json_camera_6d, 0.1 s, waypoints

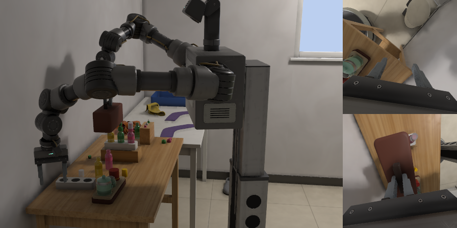R -294 -52 1835, 1 97 26, 99 4 -16, 15. L -417 233 1399, 0 97 25, -95 8 -30, 68. Camera 733, 0 -97 -26
{"right": {"position": [-0.294, -0.052, 1.835], "rotation": [0.161, -0.259, 0.952, 0.987, 0.037, -0.157], "gripper": 0.015}, "left": {"position": [-0.417, 0.233, 1.399], "rotation": [0.314, 0.241, -0.918, -0.949, 0.082, -0.303], "gripper": 0.068}}

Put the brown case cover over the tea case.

{"right": {"position": [-0.290, -0.008, 1.737], "rotation": [0.149, -0.251, 0.956, 0.989, 0.031, -0.146], "gripper": 0.007}, "left": {"position": [-0.417, 0.233, 1.399], "rotation": [0.314, 0.236, -0.920, -0.949, 0.083, -0.303], "gripper": 0.068}}
